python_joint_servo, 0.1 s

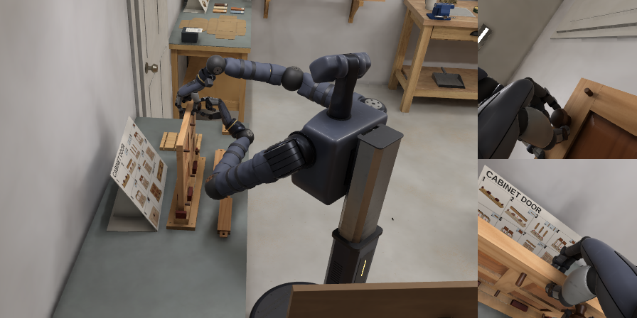R joints 97 -9 -78 53 79 -67 17, 606 193 360, 0 0 -100, 68 73 0, 18, tips 15 29 125, 24 62 125, 6 61 125, -10 43 56, -22 41 51. L joints 45 14 -66 91 -78 -84 47, 633 112 345, 68 73 6, -32 38 -87, 15, tips 15 -26 124, 15 -68 125, 7 -43 72, -10 -40 64, -21 -39 58. Torso joints 721. Base. Camera -714 1173 1268, 59 -57 -56, -67 -74 5
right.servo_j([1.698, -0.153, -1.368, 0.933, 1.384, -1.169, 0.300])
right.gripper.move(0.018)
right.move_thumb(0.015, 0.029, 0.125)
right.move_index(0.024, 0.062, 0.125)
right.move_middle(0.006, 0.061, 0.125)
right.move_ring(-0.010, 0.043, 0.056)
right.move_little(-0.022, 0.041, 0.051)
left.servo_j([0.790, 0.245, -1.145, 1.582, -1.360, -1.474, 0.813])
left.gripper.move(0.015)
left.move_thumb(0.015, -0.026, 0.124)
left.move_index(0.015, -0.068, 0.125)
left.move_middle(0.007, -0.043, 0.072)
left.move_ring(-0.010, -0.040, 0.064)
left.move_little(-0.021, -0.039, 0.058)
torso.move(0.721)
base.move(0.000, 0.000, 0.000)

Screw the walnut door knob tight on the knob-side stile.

right.servo_j([1.697, -0.153, -1.368, 0.933, 1.384, -1.166, 0.299])
right.gripper.move(0.003)
right.move_thumb(0.016, 0.040, 0.122)
right.move_index(0.023, 0.056, 0.123)
right.move_middle(0.006, 0.056, 0.123)
right.move_ring(-0.010, 0.042, 0.056)
right.move_little(-0.021, 0.041, 0.051)
left.servo_j([0.800, 0.323, -1.131, 1.757, -1.089, -1.355, 0.324])
left.gripper.move(0.000)
left.move_thumb(0.016, -0.037, 0.122)
left.move_index(0.016, -0.058, 0.122)
left.move_middle(0.007, -0.043, 0.069)
left.move_ring(-0.010, -0.040, 0.061)
left.move_little(-0.020, -0.039, 0.056)
